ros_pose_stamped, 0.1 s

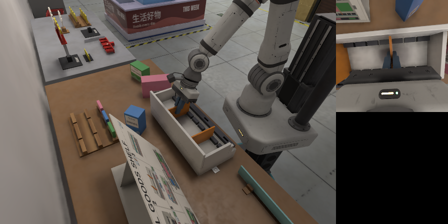R 458 38 95, 33 11 -94, 32 -95 0, 4. Base. Camera 630 627 665, -16 -71 -69, -98 20 2
pose: {position: {x: 0.4576, y: 0.0380, z: 0.0947}, orientation: {x: -0.971, y: -0.159, z: -0.176, w: 0.028}}
gripper: {position: 0.0040}
base: {forward: 0.0000, left: 0.0000, turn_left: 0.000}

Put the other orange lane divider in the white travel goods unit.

pose: {position: {x: 0.4573, y: 0.0379, z: 0.0909}, orientation: {x: -0.971, y: -0.158, z: -0.175, w: 0.028}}
gripper: {position: 0.0000}
base: {forward: 0.0002, left: 0.0000, turn_left: 0.000}
